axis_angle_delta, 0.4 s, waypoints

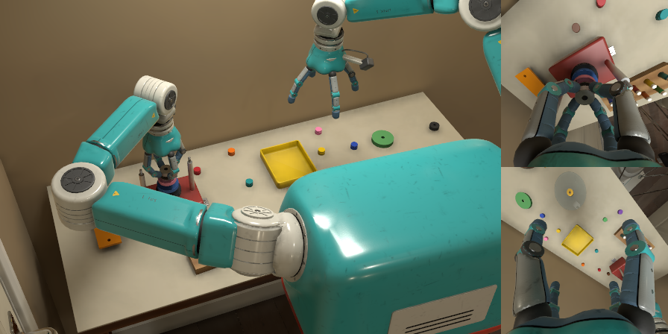R 419 12 305, 0 0 -100, 0 100 0, 126, tips 0 -73 123, 72 0 123, 0 72 123, -72 0 123. L 445 368 145, 0 -1 -100, 34 -94 0, 23, tips 0 18 123, 18 0 122, 0 -18 122, -19 0 123. Base. Camera -634 479 1230, 68 -19 -71, -28 -96 0

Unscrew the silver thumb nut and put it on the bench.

right position: 0.0 0.0 0.0
left position: 0.0 -0.1 0.1; rotation: 0.00 0.00 1.00 54.5; gripper: 0.8; thumb: 0.0 -1.0 -0.5; index: -1.2 0.0 -0.5; middle: 0.0 1.2 -0.5; ring: 1.2 0.0 -0.5
base: 0.0 0.0 0.0
